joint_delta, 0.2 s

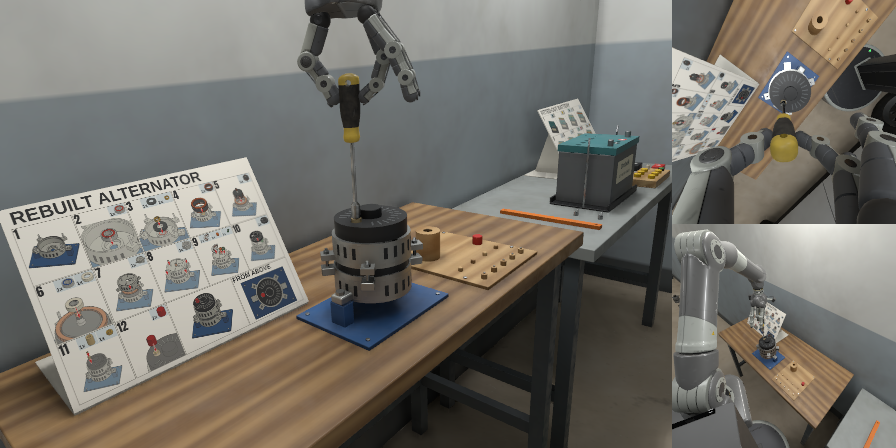R joints 22 37 -13 89 -8 65 159, 577 -309 379, 0 1 -100, -83 56 1, 25, tips 0 -25 175, 30 95 176, 0 23 177, -30 95 176. Torso joints 984. Base. Camera 900 428 433, -34 -88 -31, -92 38 -7

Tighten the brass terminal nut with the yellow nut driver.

R500500501500499498497485t500531485i500500500m500454474r500501500 B500500500
